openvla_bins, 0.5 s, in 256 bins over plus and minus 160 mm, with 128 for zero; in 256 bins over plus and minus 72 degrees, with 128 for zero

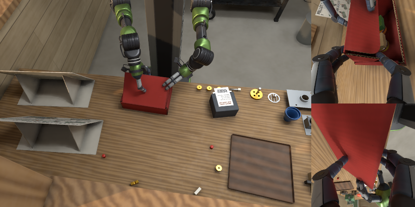R -51 -109 1125, 32 46 83, 16 -89 44, 73, tips 0 -45 145, 12 45 147, -12 45 146. L 63 -95 1128, -76 60 25, 19 -16 97, 63, tips 0 40 146, 12 -40 147, -12 -40 147. Base. Camera 1057, -4 -51 -86

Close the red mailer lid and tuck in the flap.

128 128 128 128 128 128 140 128 128 128 128 127 128 128 128 128 128 128 128 128 128 128 168 128 137 128 128 122 128 128 121 128 128 128 128
